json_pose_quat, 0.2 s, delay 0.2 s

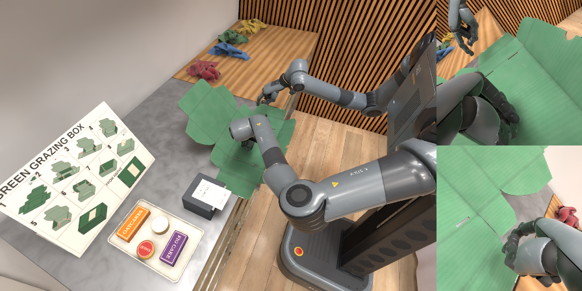R 535 -249 864, -7 -14 -99, 99 12 -9, 0, tips 35 77 94, 29 103 122, 6 40 64, -13 37 60. L 530 28 824, 0 0 -100, -9 100 0, 0, tips 15 -39 121, 24 -52 125, 6 -50 125, -13 -52 121. Base. Camera 356 658 1555, 30 -59 -75, -89 -45 -1
{"right": {"position": [0.535, -0.249, 0.864], "rotation": [0.022, 0.657, 0.749, -0.077], "gripper": 0.000, "thumb": [0.035, 0.077, 0.094], "index": [0.029, 0.103, 0.122], "middle": [0.006, 0.040, 0.064], "ring": [-0.013, 0.037, 0.060]}, "left": {"position": [0.530, 0.028, 0.824], "rotation": [0.000, 0.043, -0.999, -0.001], "gripper": 0.000, "thumb": [0.015, -0.039, 0.121], "index": [0.024, -0.052, 0.125], "middle": [0.006, -0.050, 0.125], "ring": [-0.013, -0.052, 0.121]}, "base": [0.000, 0.000, 0.000]}

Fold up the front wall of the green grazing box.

{"right": {"position": [0.495, -0.216, 0.884], "rotation": [0.034, 0.552, 0.833, 0.002], "index": [0.029, 0.110, 0.120], "middle": [0.006, 0.041, 0.065]}, "left": {"position": [0.544, 0.045, 0.849], "rotation": [-0.001, 0.049, -0.999, -0.001], "thumb": [0.020, -0.068, 0.108], "index": [0.023, -0.034, 0.117], "middle": [0.006, -0.041, 0.120], "ring": [-0.014, -0.052, 0.121]}}
